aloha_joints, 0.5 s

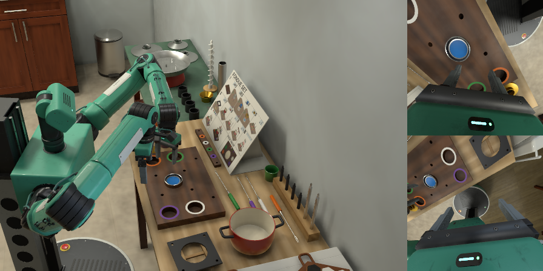R joints 147 36 -103 108 -41 98 -111, 402 -135 300, 0 0 -100, 0 -100 0, 110. L joints 123 47 -103 124 118 -85 -43, 430 162 109, -4 -7 -100, -89 46 0, 66. Torso joints 389. Base. Camera 623 -1348 1309, -2 81 -58, 100 4 2
[2.148, 0.812, -1.791, 2.156, 2.062, -1.479, -0.758, 0.60, 2.558, 0.635, -1.801, 1.881, -0.715, 1.705, -1.931, 1.00, 0.389, 0.000, 0.000, 0.000]

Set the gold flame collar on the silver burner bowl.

[2.142, 1.217, -1.792, 2.323, 2.086, -1.567, -0.964, 0.60, 2.557, 0.635, -1.802, 1.881, -0.716, 1.704, -1.931, 1.00, 0.389, 0.000, 0.000, 0.000]
